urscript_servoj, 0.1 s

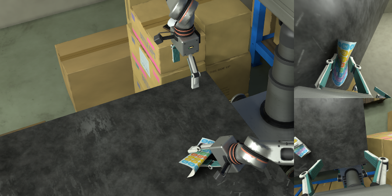R joints 99 8 -95 90 -114 103 -131, 495 22 171, 0 0 -100, 0 -100 0, 144. L joints 35 63 -50 101 114 -50 55, 567 273 37, 35 -68 -64, 30 -57 77, 43. Torso joints 290. Camera 988 1147 1227, -21 -70 -69, -93 36 -8
servoj([1.7345, 0.1331, -1.6644, 1.5735, -1.9959, 1.8062, -2.2780]) # right
rq_move(0) # right
servoj([0.6195, 1.0941, -0.8765, 1.7709, 1.9825, -0.8700, 0.9577]) # left
rq_move(178) # left
set_torso([0.290])

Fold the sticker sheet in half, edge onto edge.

servoj([0.4133, 1.0769, -0.7028, 1.7223, 2.2689, -0.7661, 0.5593]) # left
rq_move(156) # left
